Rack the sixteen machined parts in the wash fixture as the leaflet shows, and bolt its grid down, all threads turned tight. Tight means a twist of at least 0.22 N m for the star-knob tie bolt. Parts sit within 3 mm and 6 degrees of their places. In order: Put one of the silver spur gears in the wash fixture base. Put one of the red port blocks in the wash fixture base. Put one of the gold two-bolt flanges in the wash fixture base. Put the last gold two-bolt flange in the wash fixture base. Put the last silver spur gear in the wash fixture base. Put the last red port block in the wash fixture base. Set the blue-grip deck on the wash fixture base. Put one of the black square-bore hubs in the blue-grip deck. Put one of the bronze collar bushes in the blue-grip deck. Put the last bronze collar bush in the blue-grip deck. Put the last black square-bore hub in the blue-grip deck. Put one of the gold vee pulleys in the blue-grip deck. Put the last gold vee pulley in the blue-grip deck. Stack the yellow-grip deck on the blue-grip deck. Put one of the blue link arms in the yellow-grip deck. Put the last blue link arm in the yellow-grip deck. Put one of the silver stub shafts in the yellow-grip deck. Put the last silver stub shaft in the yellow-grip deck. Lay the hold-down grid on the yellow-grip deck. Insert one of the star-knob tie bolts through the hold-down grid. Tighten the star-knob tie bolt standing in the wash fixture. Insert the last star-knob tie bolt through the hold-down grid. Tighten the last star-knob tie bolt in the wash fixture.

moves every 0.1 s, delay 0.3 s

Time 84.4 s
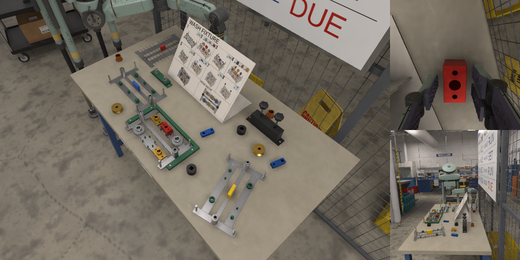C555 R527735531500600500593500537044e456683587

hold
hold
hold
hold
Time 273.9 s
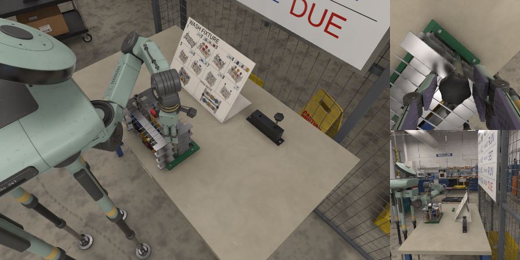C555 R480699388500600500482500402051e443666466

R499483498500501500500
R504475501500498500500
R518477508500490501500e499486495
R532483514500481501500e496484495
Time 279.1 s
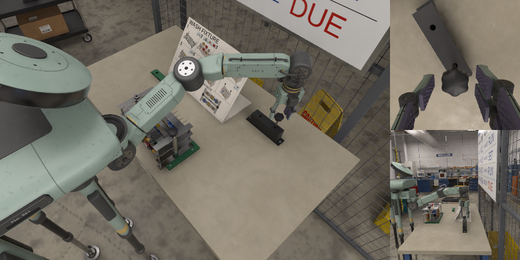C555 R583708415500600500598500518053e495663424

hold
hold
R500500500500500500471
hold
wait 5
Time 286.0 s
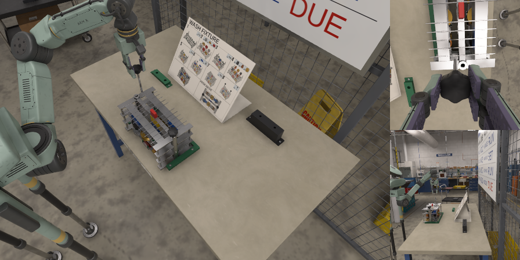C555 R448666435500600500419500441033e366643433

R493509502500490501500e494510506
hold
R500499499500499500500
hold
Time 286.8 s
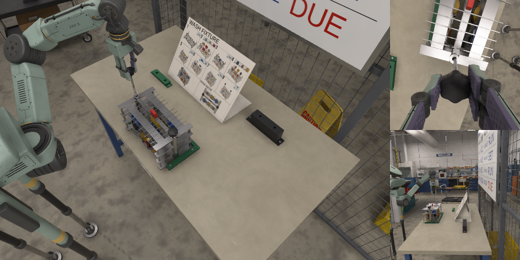C555 R440670436500600500442500418033e358646434

R501506501
R500505501
R500505500
R500505500
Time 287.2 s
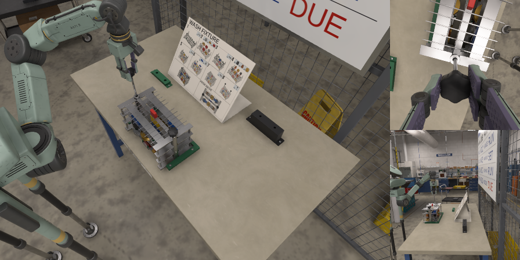C555 R441671436500600500442500418033e358646434

R500505500
R500504500
hold
hold
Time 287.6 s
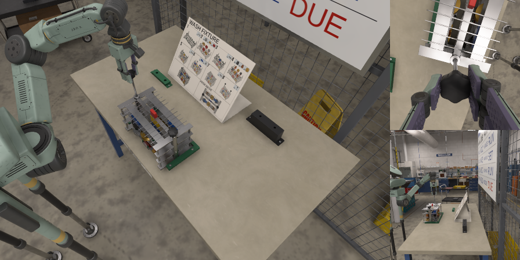C555 R441673436500600500442500418033e358648435

hold
R500506500
R500513500
R500520500
R500523500
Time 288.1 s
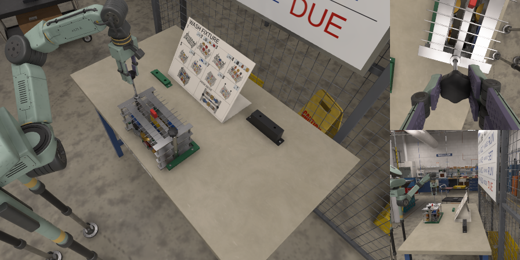C555 R441674436500600500442500418033e357648435

R500525500
R500525500
R500524500e494509503
R500522500e495508502
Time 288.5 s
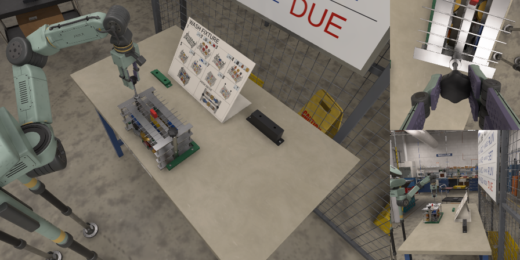C555 R441682436500600500442500418033e356652437

R500517500e497506502
R501513500
R501509500
R500506500500504499500
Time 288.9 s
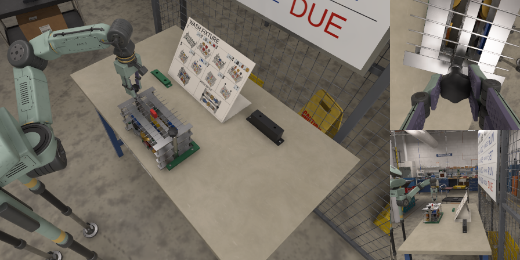C555 R440693436500600500442500418033e354656438

R500503500499523499500
R502501499499544500500
R502501499500553500500e505514507
R502501499500554500500e502506503
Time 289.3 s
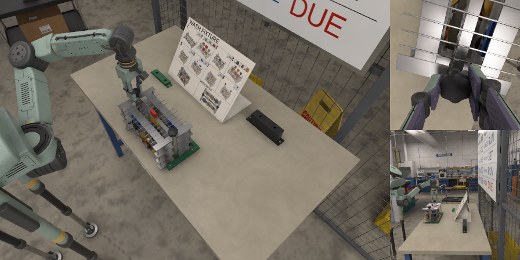C555 R440698436500600500440500420034e353659439

R502501499499556500500e500500500
R502501499499555500500e501499500
R502501499500554500500e501501501
R502501499500556500500e500500500
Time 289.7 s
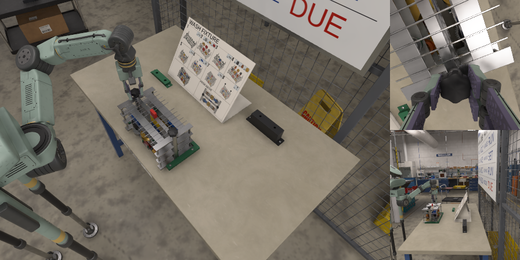C555 R440698436500600500402500480033e355665442

R502501499500556500500e501502501
R502501499500554500500e500500500
R501501499500555500500e501501501
R501501499500556500500e501501501
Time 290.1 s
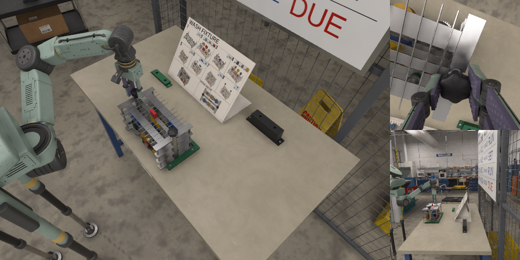C555 R440698436500600500420500560033e355664442

R501501499500556500500e500498499
R501501499500555500500e501501500
R501501499500554500500e500500500
R501501499500556500500e501501501
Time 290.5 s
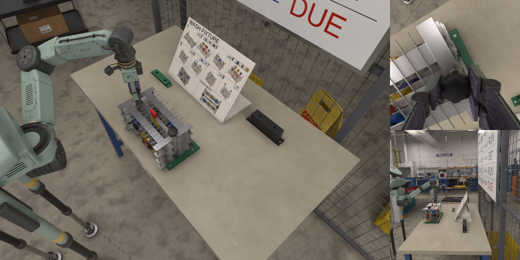C555 R440698436500600500490500600033e355665443

R501502499500555500500e501500500
R501502500500554500500e500498499
R502502500500556500500e501502501
R502502500500556500500e501500500
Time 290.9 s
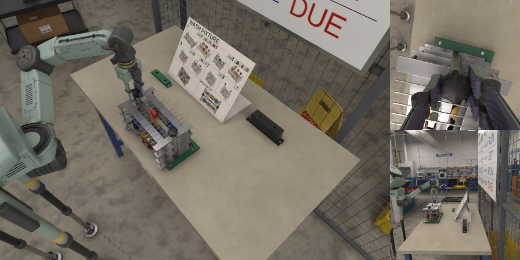C555 R440698436500600500568500574033e355665443

R502502500500556500500e501500500
R502502500500555500500e501501501
R502502500500555500500e500499500
R502502500500554500500e502502501
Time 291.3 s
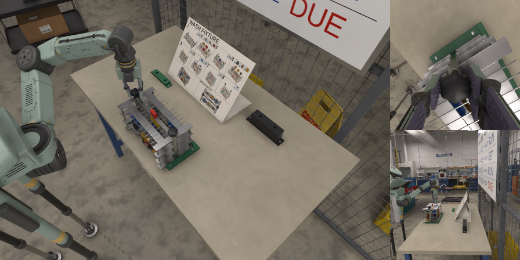C555 R440698436500600500600500500033e354665442

R502502500500555500500e502503501
R502502500500551500500e502502501
R502502500500532500500
hold
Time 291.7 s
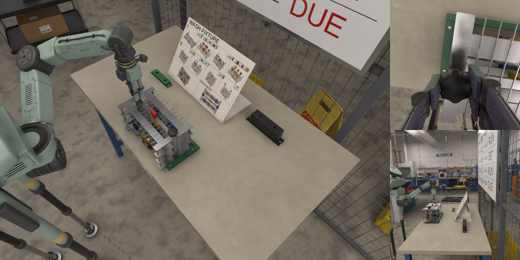C555 R440698436500600500567500426033e354665443

R502501500500502500500
hold
R500500500
hold
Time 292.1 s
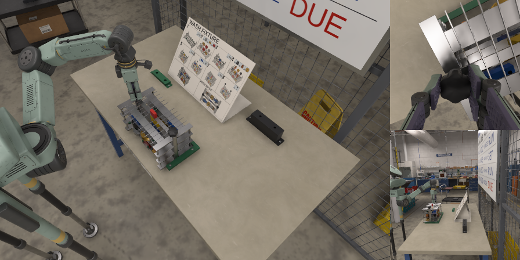C555 R440698436500600500524500403033e355666443

hold
hold
R501500500500500500514
hold
hold
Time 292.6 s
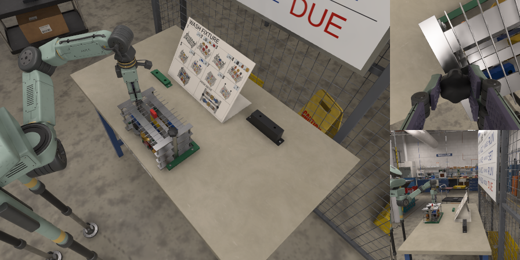C555 R440698436500600500524500403033e355667443

hold
R500500500500498500500
R500501500500480500500
R501501500500458500500e494481491
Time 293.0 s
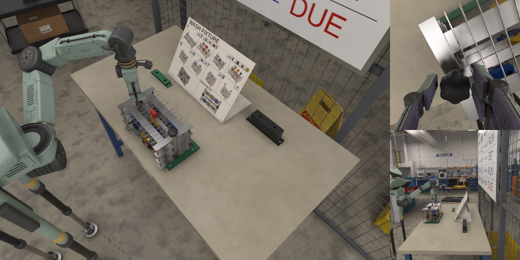C555 R440698436500600500524500403048e355667443

R501501499500447500500e493473487
R500500500500443500500
R499500500500443500500e497488493
R500500500500442500500e499498499
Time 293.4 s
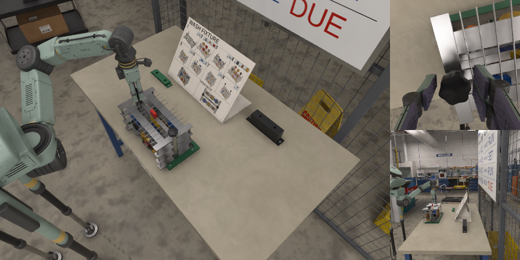C555 R441698436500600500553500415048e354663441

R500500500500442500500e500500500
R500500500500444500500e501500500
R500500500500443500500e500503501
R500500500500443500500e500502501
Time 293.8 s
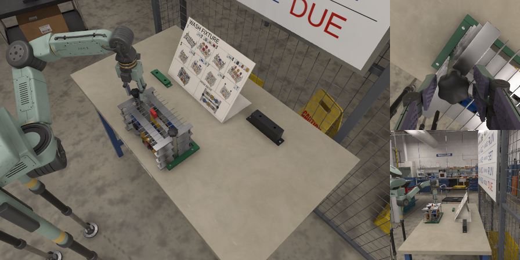C555 R440698436500600500599500487048e352656438

R500500500500443500500e500498499
R500500499500443500500e500498499
R500500499500442500500e500498499
R500500500500444500500e500499500
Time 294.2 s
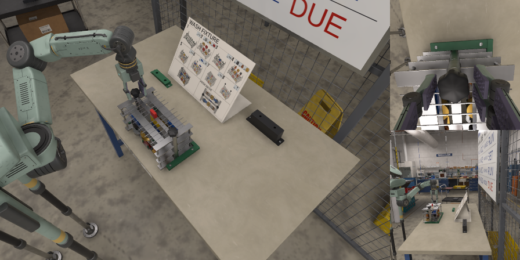C555 R441698436500600500574500567048e352657438

R500500501500443500500e501503502
R500500500500444500500e501502501
R501500500500443500500e500499499
R500500500500443500500e500502501
